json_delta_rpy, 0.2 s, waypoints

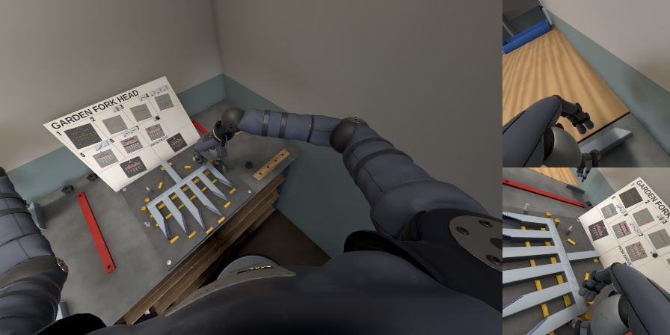R 521 38 963, 0 0 -100, 34 94 0, 31, tips 15 24 124, 24 70 126, 7 70 125, -10 40 66, -21 39 60. L 501 693 937, 23 10 -97, 44 -90 1, 31, tips 15 -24 124, 24 -69 125, 7 -70 126, -10 -40 66, -21 -39 60. Base. Head -14 56. Camera 119 -18 1478, 54 -14 -83, -25 -97 0

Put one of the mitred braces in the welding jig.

{"right": {"position": {"x": -0.1, "y": -0.1, "z": 0.0}, "thumb": {"thumb_x": -0.1, "thumb_y": 0.1, "thumb_z": 0.0}, "index": {"index_x": 0.0, "index_y": 0.2, "index_z": 0.0}, "middle": {"middle_x": 0.1, "middle_y": 0.6, "middle_z": -0.1}, "ring": {"ring_x": 0.0, "ring_y": 0.0, "ring_z": 0.1}, "little": {"little_x": 0.6, "little_y": 0.0, "little_z": -0.6}}, "left": {"position": {"x": -0.8, "y": 9.0, "z": -21.3}, "rotation": {"roll": 0.5, "pitch": -0.1, "yaw": 3.5}, "thumb": {"thumb_x": 0.1, "thumb_y": 0.1, "thumb_z": 0.0}, "index": {"index_x": 0.0, "index_y": 0.4, "index_z": 0.0}, "ring": {"ring_x": -0.1, "ring_y": 0.2, "ring_z": -0.6}, "little": {"little_x": 0.2, "little_y": 0.0, "little_z": 0.0}}}
